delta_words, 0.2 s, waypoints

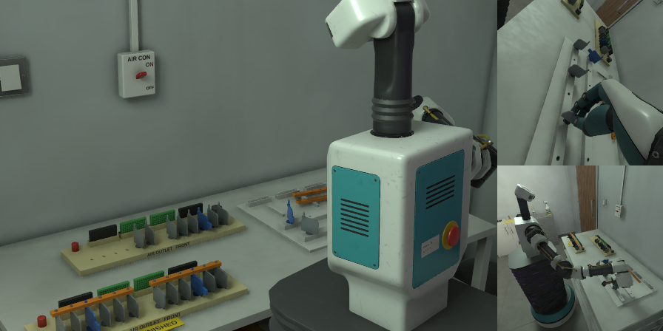R 395 749 1806, -10 99 11, -94 -5 -35, 0, tips 15 39 124, 24 53 126, 6 53 125, -10 41 64, -21 39 58. Base. Camera 822, 1 35 94, 100 -2 0

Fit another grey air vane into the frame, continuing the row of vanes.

R left 3 up 18 near 2t502515495i498492497m499492496r500500497l501501498 B500500500
